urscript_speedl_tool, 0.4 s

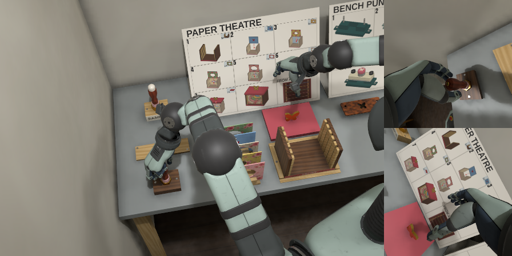R 214 902 775, 0 100 0, -51 0 86, 81, tips 13 -10 103, 18 89 104, 3 90 105, -11 90 102. L -156 957 538, 14 98 10, 75 -18 63, 35, tips 13 -15 104, 19 -64 106, 5 -63 105, -8 -34 55. Base. Camera 1856, -6 82 57, 100 8 0

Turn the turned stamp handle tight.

speedl(in_tool([0.000, 0.000, 0.000, 0.00, 0.00, 0.00]), a=5) # right
rq_move(0) # right
set_thumb([0.000, 0.000, 0.000]) # right
set_index([0.000, 0.000, 0.000]) # right
set_middle([0.000, 0.000, 0.000]) # right
set_ring([0.000, 0.000, 0.000]) # right
speedl(in_tool([0.002, -0.002, -0.003, 0.00, 0.00, 0.02]), a=5) # left
rq_move(175) # left
set_thumb([-0.001, -0.014, 0.000]) # left
set_index([0.000, 0.012, 0.000]) # left
set_middle([0.000, 0.014, 0.000]) # left
set_ring([0.000, 0.000, 0.000]) # left
set_base([0.000, 0.000, 0.000])
